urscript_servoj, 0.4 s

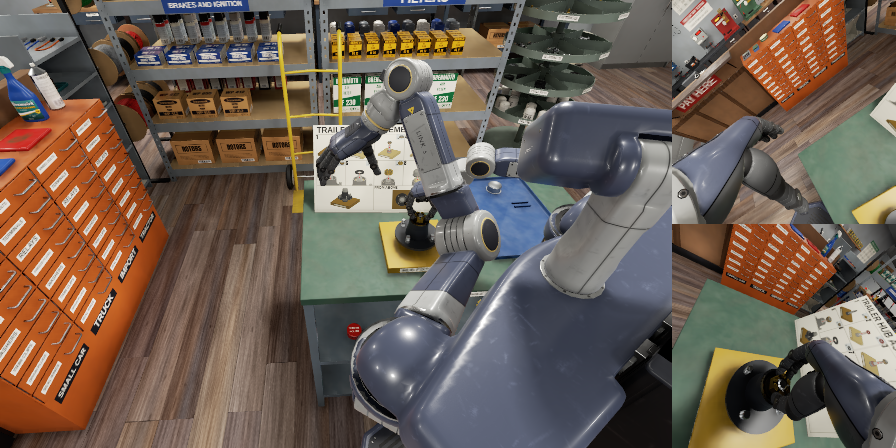R joints 73 98 -93 111 92 -47 7, 462 -231 143, 0 0 -100, 84 54 0, 24, tips 15 26 124, 24 65 125, 6 65 125, -10 42 56, -22 41 51. L joints -63 97 39 65 -99 -114 43, 484 6 375, 2 -10 -99, -56 -82 8, 96, tips 15 12 123, 21 -106 124, 4 -106 125, -13 -107 122, -28 -104 102. Torso joints 582. Base. Camera -29 370 813, 61 -39 -69, -55 -84 -2
servoj([1.2746, 1.7120, -1.6311, 1.9397, 1.6069, -0.8210, 0.1197]) # right
rq_move(192) # right
set_thumb([0.015, 0.026, 0.124]) # right
set_index([0.024, 0.065, 0.125]) # right
set_middle([0.006, 0.065, 0.125]) # right
set_ring([-0.010, 0.042, 0.056]) # right
set_little([-0.022, 0.041, 0.051]) # right
servoj([-1.0947, 1.6845, 0.6803, 1.1345, -1.7200, -1.9921, 0.7565]) # left
rq_move(0) # left
set_thumb([0.015, 0.012, 0.123]) # left
set_index([0.021, -0.106, 0.124]) # left
set_middle([0.004, -0.106, 0.125]) # left
set_ring([-0.013, -0.107, 0.122]) # left
set_little([-0.028, -0.104, 0.102]) # left
set_torso([0.582])
set_base([0.000, 0.000, 0.0000])

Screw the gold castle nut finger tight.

servoj([1.1472, 1.6617, -1.5691, 2.0882, 1.0748, -1.2050, 1.1248]) # right
rq_move(232) # right
set_thumb([0.017, 0.044, 0.119]) # right
set_index([0.023, 0.056, 0.123]) # right
set_middle([0.005, 0.056, 0.121]) # right
set_ring([-0.010, 0.043, 0.056]) # right
set_little([-0.021, 0.040, 0.052]) # right
servoj([-1.0937, 1.6926, 0.6775, 1.1270, -1.7225, -1.9958, 0.7570]) # left
set_torso([0.579])
set_base([0.000, 0.000, -0.0005])
